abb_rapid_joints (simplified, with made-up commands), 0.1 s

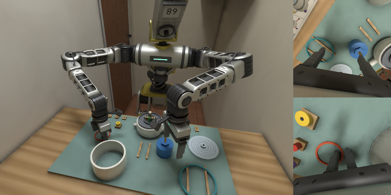R joints 94 47 -113 101 -91 69 -80, 444 -220 24, 1 0 -100, 72 69 1, 19. L joints 104 21 -109 75 -74 81 -10, 523 100 142, 0 0 -100, -87 -48 0, 92. Torso joints 392. Base. Camera 915 73 583, -83 -15 -53, -19 98 1
T_ROB_R: MoveAbsJ [94.2,46.7,-113.4,101.1,-91.4,69.3,-79.9], v10, fine, tool0;
T_ROB_R: g_MoveTo 19.4;
T_ROB_L: MoveAbsJ [104.3,20.6,-108.5,74.9,-73.5,81.1,-10.1], v10, fine, tool0;
T_ROB_L: g_MoveTo 92.1;
Set_torso [392.3];
Set_base [0.0,0.0,0.0];

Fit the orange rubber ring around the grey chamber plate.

T_ROB_R: g_MoveTo 16.5;
Set_base [-0.1,0.0,0.0];
